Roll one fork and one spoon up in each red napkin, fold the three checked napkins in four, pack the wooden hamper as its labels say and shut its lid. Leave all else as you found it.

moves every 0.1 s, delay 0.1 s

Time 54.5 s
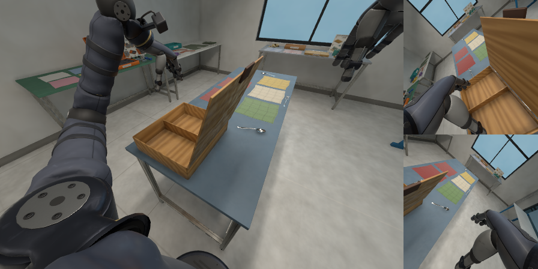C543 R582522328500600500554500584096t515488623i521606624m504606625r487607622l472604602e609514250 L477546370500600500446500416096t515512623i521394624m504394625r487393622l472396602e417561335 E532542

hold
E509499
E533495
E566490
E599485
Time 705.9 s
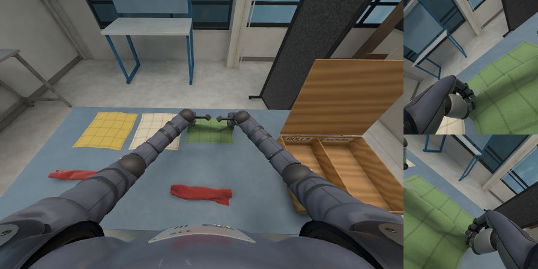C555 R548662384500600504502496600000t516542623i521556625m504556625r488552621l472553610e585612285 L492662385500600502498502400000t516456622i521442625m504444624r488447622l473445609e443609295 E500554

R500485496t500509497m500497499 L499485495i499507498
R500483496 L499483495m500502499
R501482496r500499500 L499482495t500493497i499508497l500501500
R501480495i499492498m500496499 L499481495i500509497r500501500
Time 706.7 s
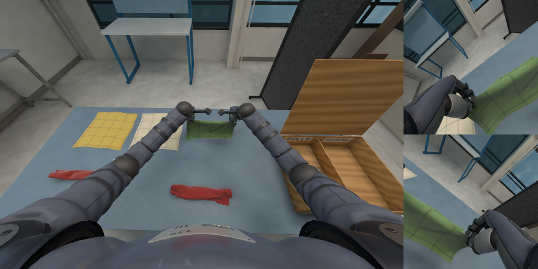C555 R549646380500600505502495600000t516542623i521556625m504556625r488551621l472552610e589610285 L491647381500600502498502400000t516455622i522442625m504445624r488448622l472446609e438610294 E500554

R500481495 L500481495
R500482495 L500482495501500500500e494497502
R500484495500500500500 L500483495501500500500e494496502
R500486496 L500485495501500500500
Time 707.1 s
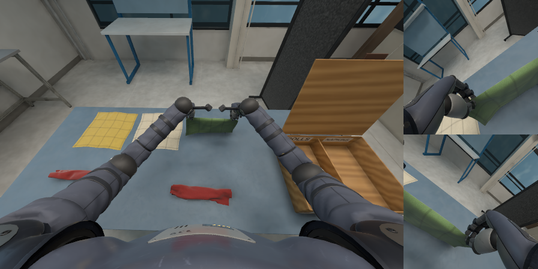C555 R548638377500600505502495600000t516542623i521556625m503556625r488550621l472552610e591609285 L491638379500600504498504400000t516455622i522442625m504445624r488448622l472446609e436609295 E500554

R500487497 L500488496501500500500
R500492498 L500492498
hold
hold
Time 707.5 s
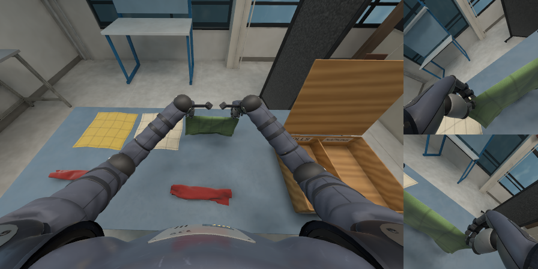C555 R549634376500600505502495600000t516542623i522556625m503556625r488550621l472552610e592608285 L491634378500600505498505400000t516455622i522442625m504445624r488448622l472446609e435608295 E500554

hold
hold
R500499499
hold
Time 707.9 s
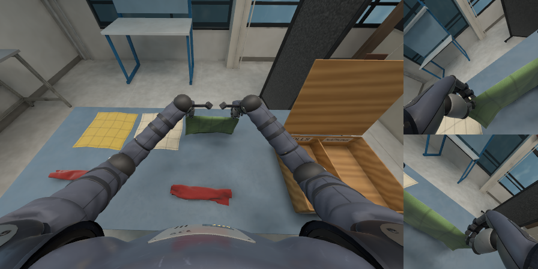C555 R549634376500600505502495600000t516542623i522556625m503556625r488550621l472552610e592608285 L491634378500600505498505400000t516455622i522442625m504445624r488448622l472446609e435608295 E500554

hold
hold
hold
hold
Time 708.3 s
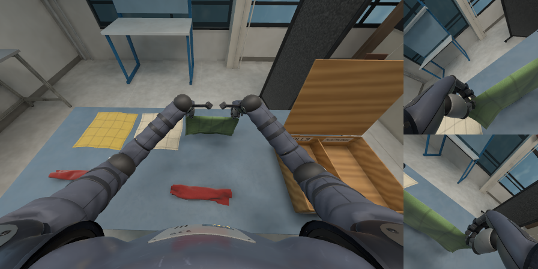C555 R549634376500600505502495600000t516542623i522556625m503556625r488550621l472552610e592608285 L491634378500600505498505400000t516455622i522442625m504445624r488448622l472446609e435608295 E500554

hold
hold
hold
hold
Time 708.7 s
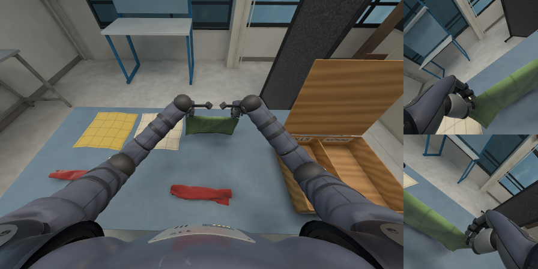C555 R549634376500600505502495600000t516542623i522556625m503556625r488550621l472552610e592608285 L491634378500600505498505400000t516455622i522442625m504445624r488448622l472446609e435608295 E500554

hold
hold
hold
hold
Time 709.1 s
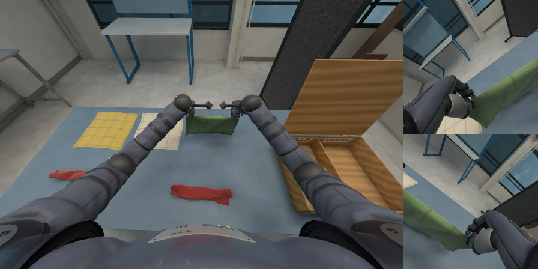C555 R549634376500600505502495600000t516542623i522556625m503556625r488550621l472552610e592608285 L491634378500600505498505400000t516455622i522442625m504445624r488448622l472446609e435608295 E500554

hold
hold
R499499492 L500499491
R499498483e509502492 L499498483499500500500
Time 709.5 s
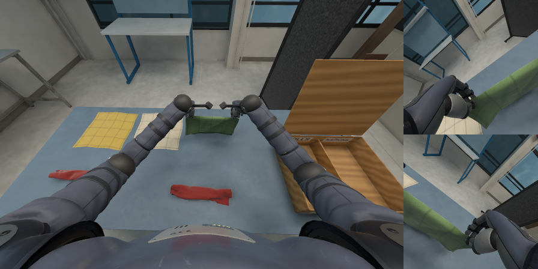C555 R548634376500600505502495600000t516542623i522556625m503556625r488550621l472552610e592608285 L491634377500600505498505400000t516455622i522442625m504445624r488448622l472446609e435608295 E500554

R500497476499500500500 L499497476
R500497473 L499496473499500500500
R500497470498500500500 L500497470498500500500
R500498468 L500497468498500500500
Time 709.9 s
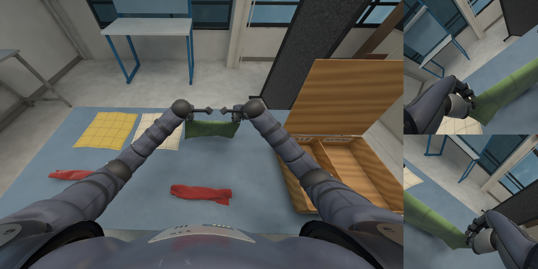C555 R548633366500600504502496600000t516542623i522556625m503556625r488550621l472552610e596609281 L491633367500600504498504400000t516455622i522442625m504445624r488448622l472446609e432611291 E500554

R500498466498500500500 L499498466498500500500
R500498464497500500500 L499499464498500500500
R499498463 L499499463497500500500e491507487
R499499463497500500500 L500500463497500501500
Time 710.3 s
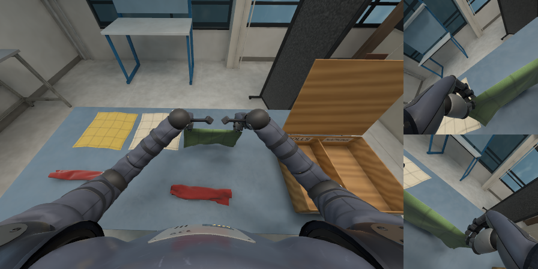C555 R548632351500600501502499600000t516542623i522556625m503556625r488550621l472552610e601611273 L490632352501600501498501400000t516455622i522443625m504445624r488448622l472446609e429615285 E500554

R500501463497500500500 L500500463497500501500
R500501464497500500500 L500501464497500500500
R500501465497500500500e511499484 L499501465497500500500
R500501467497500500500 L499501467497500500500
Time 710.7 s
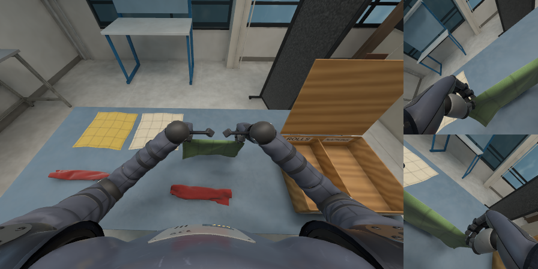C555 R547632335500600498502502600000t516542623i522556625m503556625r488550621l472552610e605613265 L490632336500600498498498400000t516455622i522443625m504445624r488448622l473446609e426619278 E500554

R500502470497500500500 L500501470497500500500
R499502473497499500500 L500502472
R499502476 L500502476498501500500
R500503480498500500500 L500503481498501500500
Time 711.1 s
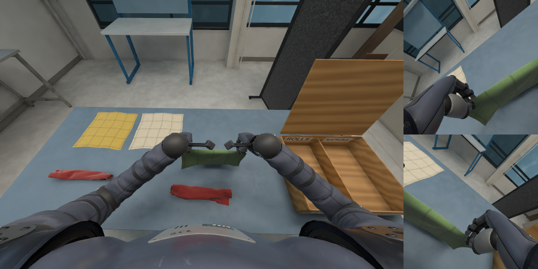C555 R547633322500600494502506600000t516542623i522556625m503556625r488550621l472552610e609613258 L490633323500600495498495400000t516455622i522443625m504445624r488448622l472446609e424621272 E500554

R500506492497500500500 L500506493497500500500
R500510504496500500500 L500510504496500501500
R500513512496500500500 L500513511495500501500e500498505
R500515514495500500500 L500515514495500500500e499498505
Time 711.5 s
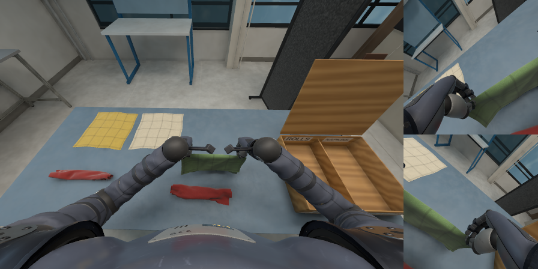C555 R547635319500600491502509600000t516542623i522556625m503556625r488550621l472552610e609613256 L490635321500600491498491400000t516455622i522443625m504445624r488448622l473446609e424622270 E500554

R500516514495500500500 L500516515495500500500
R500517515495500500500 L500517515496500500500
R500517517495500500500 L500518516496500500500
R500518518495500500500 L500518518495500500500
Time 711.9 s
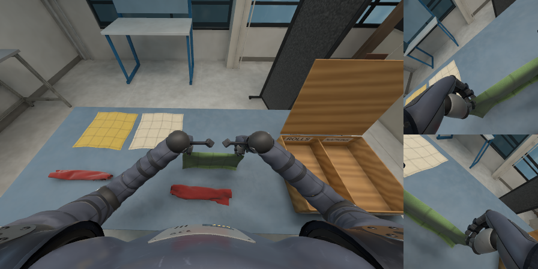C555 R547643326500598482502518598000t516542623i522556625m503556625r488550621l472552610e607614259 L490643327499599483498483402000t516455622i522443625m504445624r488448622l473446609e425622272 E500554

R500520520495500500500 L500519520494500499500
R500520521495500500500 L500520521494500499500
R500519521495500500500 L500520521495500500500
R501519521495500500500 L500519522495500500500
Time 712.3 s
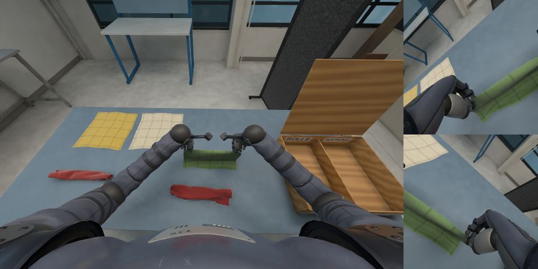C555 R547651334500597474502526597000t516542623i522556625m503556625r488550621l472552610e602615264 L490652335500597474498474404000t516455622i522443625m504445624r488448622l473446609e428621275 E500554

R501520522494500500500 L500520522494500500500
R500520522494500500500 L500519523494499500500t501492497
R500519523494500500500 L500519522494499500500
R500518522494500500500 L500518522494500500500
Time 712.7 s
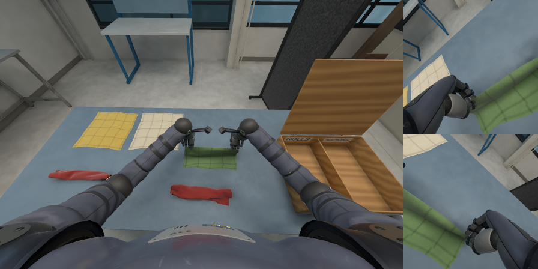C555 R548660343500594465502535594000t516542623i522556625m503556625r488550621l472552610e596615271 L490660344499594465498465406000t516455622i522443625m504445624r488448622l473446609e433619281 E500554

R500517522494500500500 L500517522494500500500
R500515522495500500500 L500515522495500500500
R501514522495501500500 L500514522495500500500
R501513521495501500500 L500513521495500500500
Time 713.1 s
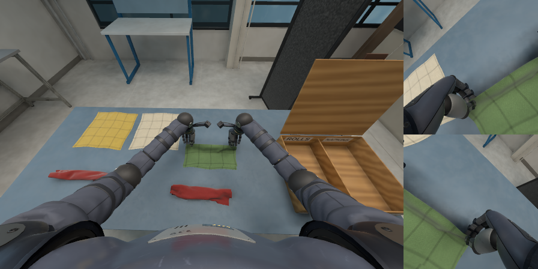C555 R548666351499590457501543590000t516542623i522556625m503556625r488550621l472552610e589613280 L490666352499590457498457410000t516455622i522443625m504445624r488448622l473446609e439615288 E500554

R500511519494500500500 L500511519495500500500
R500509517495500500500 L500509517495500500500
R500507516496500500500 L500507516496500500500
R500506513497500500500 L500506514497500500500
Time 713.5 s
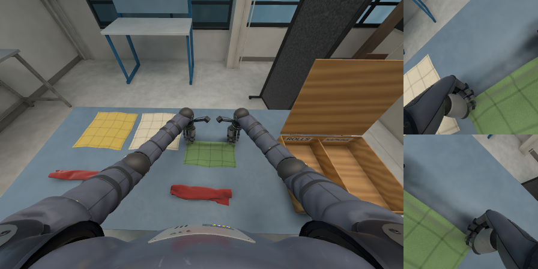C555 R548672360499586449502551586000t516542623i522556625m503556625r488550621l472552610e581610289 L490672361499586449498449414000t516455622i522443625m504445624r488448622l473446609e448608296 E500554

R500504507 L500504508
R500501502
L500499499500500501500
hold
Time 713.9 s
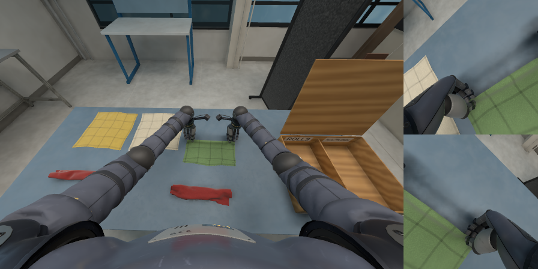C555 R548673363499585447502553585000t516542623i522556625m503556625r488550621l472552610e577607294 L490673364499585447498447415000t516455622i522443625m504445624r488448622l473446609e452604300 E500554

hold
hold
hold
hold
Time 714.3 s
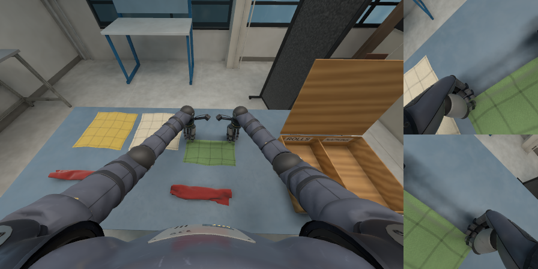C555 R548673363499585447502553585000t516542623i522556625m503556625r488550621l472552610e577607294 L491673364499585447498447416000t516455622i522443625m504445624r488448622l473446609e452604300 E500554

hold
R500500502t500509497i499493498r500501500l500501500 L500500502t501494498i499507498r500499500
R500499504t500502499i499498499m501500499r499505500l500504500 L500499505501500500500t500501500i499503499m500498501r500495500l500496500
R500496507503500500500t499488501i500509500m500510500r500511500l500514500 L500496507504500500500t499515502i499492500m500489502r500485500l499489500
R500494507508500500500t499492501i500504500m500504500r500509500l499508500 L500494506508500500500t499511502i500497500m500495502r500492500l499492500
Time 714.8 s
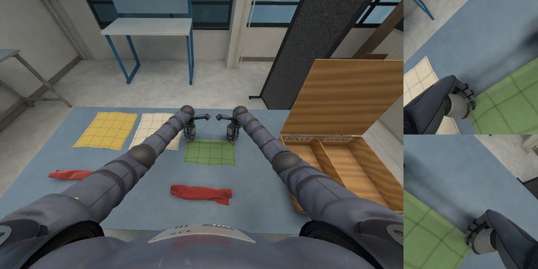C555 R548673364499585447502553585000t516541623i521556625m504556625r488551621l472554610e576606294 L491673365499585447498447415000t516456623i521443625m504445624r488447622l473445609e453603301 E500554

R500489504512500500500t499485501i500512500m500511500r500512500l501509500 L500489504511500499500t500517501i500489500m500490500r500488500l499488500
R500485500513500500500t500494501i500504500m500503500r500506500 L500485501513500499500t500505500i500497500m500498500r500498500l501496500
R501485498511500500500t500489500i500511500m500510500r500511500l501510500 L500485498512500500500t500510500i500490500m500490500r500491500l501490500
R500487496509500500500t500497500i500503500m500503500r500504500l500506499 L500487495509500500500t500503500i500497500m500497500r500497500l501497500e482509489
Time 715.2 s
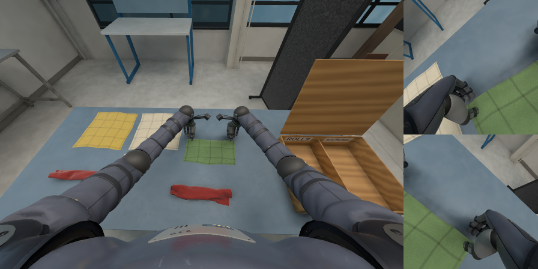C555 R548669366499592461502539592023t515528624i521566625m504566625r488565621l473566610e582609290 L491669368499592460498460408023t515472624i521434625m504434625r487433622l472432610e447608297 E500554

R499487495510500500500t500490500i500510500m500510500r500511500l500511499 L500487494509500500500t500510500i500490500m500490500r500490500l500490500
R500486493511499500500t500497500i500503500m500503500r500503500l500504500e519505484 L499486493511500500500t500503500i500497500m500497500r500497500l500497500
R501486490511496500500t500492500i500507500m500507500r500508500l500507500 L499487490511503499500t500508500i500493500m500492500r500493500l500492499
R502488488510493501500t500497500i500502500m500502500r500503500l500503500 L498488489510507499500t500503500i500498500m500497500r500498500l500497499
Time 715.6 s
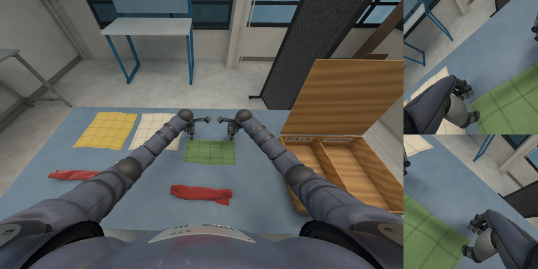C555 R548663365500597475502525597040t515520624i521574625m504574625r488575621l473577609e589612283 L490663366499597475498475403039t515480624i521426625m504426625r487425622l472424610e439612291 E500554

R503490487509491501500t500494500i500505500m500505500r500505500l500505500 L496489487509509499500t500506500i500495500m500495500r500495500l500495500
R505491487508490501500t500497500i500503500 L493491486508510499500t500503500
R507493485507490501500t500497500i500503500m500503500r500503500l500503500 L491493485507510498500t500503500i500497500m500497500r500497500l500497500
R508494484507491501500 L490495485507510498500
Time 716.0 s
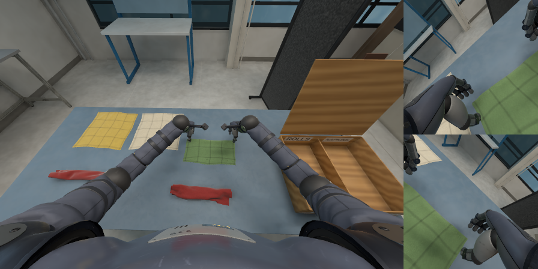C555 R550658360501599489489511599050t514515624i521579625m504579625r487580621l472582609e597613275 L489658361499599490486490402049t515485624i521421625m504421625r487421622l472418609e429616284 E500554

R507496486506492501500 L490496486506509499500i500499500
R506498488505493501500 L492498488505507499500
R504499493503496501500 L496499493
L499500498501501500500
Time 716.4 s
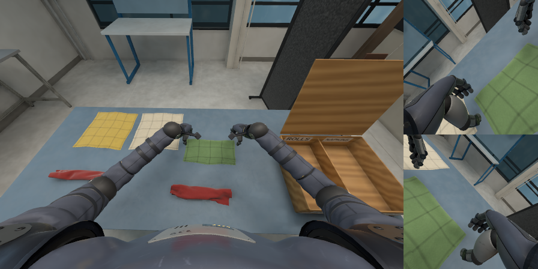C555 R552656355501600499477501597052t514513624i521580625m504580625r487581621l472583609e606612267 L485656356500600499473499404052t515486624i521420625m504419625r487419622l472417609e420617278 E500554

hold
hold
R491500493500502500500t501502500i500499500r500499500l500499500 L493499497500498500500
R481501486501504500500t501503500i500497500m500497500r500497500l500497500 L487497493500497500500
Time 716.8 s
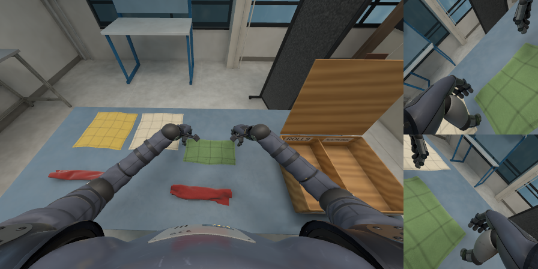C555 R553656354500600500476500597052t514513624i521580625m504580625r487581621l472583609e607611265 L484656355500600500472500404052t515486624i521420625m504419625r487419622l472417609e419617277 E500554

R474503481502505500500t501505500i500498500m500499500l500497500 L482496490500496500500
R472504480502506500500t500503500i500497500m500497500r500497500l500497500 L479495489500495500500
R471506479502506500500t500502500m500499500r500497500l500497500 L477496487499495500500
R472509479502507500500t500506499i500496499m500497499r500496500l500497500 L476496487499494500500
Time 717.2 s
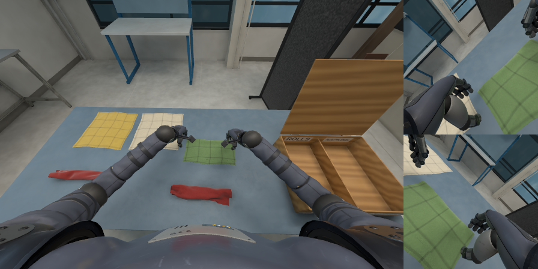C555 R543657347500600502483498599046t515518624i521578625m504578625r487578621l472580609e601617262 L477655352500600500478500403052t515486624i521420625m504419625r487419622l472417609e414617272 E500554

R473512480502508500500t500501500i500499500m500499500 L476495487500494500500
R475513482502507500500t500504500i500498500m500498500r500498500l500498500 L475495486500494500500
R478515485502507500500t500500501m500498501 L474495486500494500500e480493485
R481516488502507500500t500502500m500499500 L475495486500494500500e480492486
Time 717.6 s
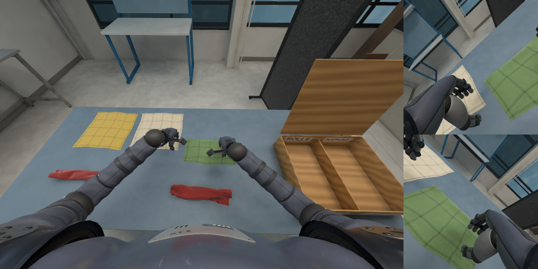C555 R532662339500600505494495600040t515521624i521575625m504576625r488574621l472577609e591624256 L467653346500600500486500401052t515486624i521420625m504419625r487419622l472417609e406616265 E500554

R484518491501505500500t500507499i500496500m500498500 L477496488500494500500
R488519494501503500500t500499500i500499500e489505494 L480496489499495500500
R492521495e493502496 L482497490499496501500
R494519496t500498500i500499500m500497500r500497500l500497500 L486497492500497501500
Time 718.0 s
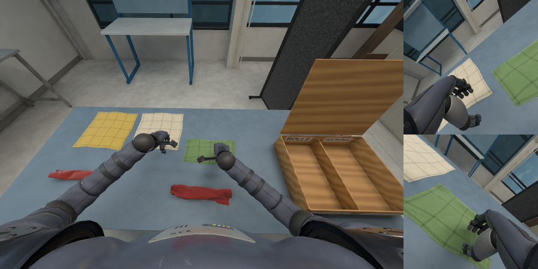C555 R525669335501600507501493600033t515525624i521572625m504574625r488574621l472576609e584627252 L457651341501600500495500400052t515486624i521420625m504419625r487419622l472417609e398613259 E500554

R497512497t500504500i500498500m500499500 L492498495500498500500
R499504497t500503500i500497500m500497500l500497500
R501504497501500500500i500499500m500499500r500495500l500495500
R501503498t501505499i500497499m500497499r500494500l500495500 L500501502
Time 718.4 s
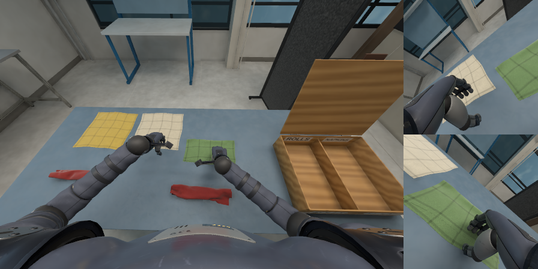C555 R523674334500600508502492600033t514524624i521571625m504572625r488571621l472573609e583628251 L453650339500600500498500400052t515486624i521420625m504419625r487419622l472417609e395611257 E500554

R501504497501500500500t501509498i500495499m500497499r500495500l500496500
R501503497502500500500t501505499i500497500
R501502496502500500500t501505499i500497500m500498500r500499500l501498500
R501502497502500500500t501504500i500497500m500498500r500498500l501498500
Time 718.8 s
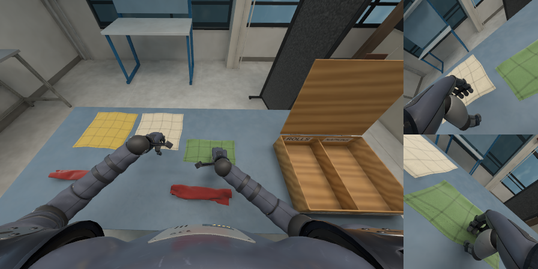C555 R523675332500600510502490600020t515532622i521566624m504568624r488565621l472568609e583628249 L453650339500600500498500400052t515486624i521420625m504419625r487419622l472417609e395611257 E500554

Ri500497499m500497500r500498500l500498500
Rt500495503i500499501m500497501r500499500
Rt500495502i500501501m500501501r500498500l500498500 L500500500
Rt500500501i500498500m500499500r500497500l500497500
